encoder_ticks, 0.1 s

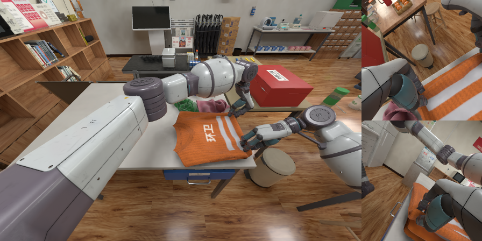R joints 33 59 -2 113 116 -80 -68, 520 -304 877, 0 37 -93, -1 93 37, 4, tips 21 43 153, 32 67 155, 6 66 156. L joints 110 -8 -85 57 85 -77 -25, 736 -305 875, 0 37 -93, 0 93 37, 3, tips 19 -40 154, 25 -65 155, 4 -62 155. Torso joints 402. Base. Head 0 46. Camera 228 0 1354, 70 0 -72, 0 -100 0
2419,2719,2030,3338,3365,1141,1278,4,21,43,153,32,67,155,6,66,156,3305,1952,1080,2699,3017,1176,1760,3,19,-40,154,25,-65,155,4,-62,155,402,0,0,2048,2047,2570

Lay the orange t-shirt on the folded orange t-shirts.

2416,2717,2034,3335,3369,1140,1274,0,23,58,148,30,60,151,6,65,152,3305,1951,1080,2699,3017,1176,1761,0,23,-59,147,29,-56,151,5,-63,152,402,0,0,2048,2047,2569
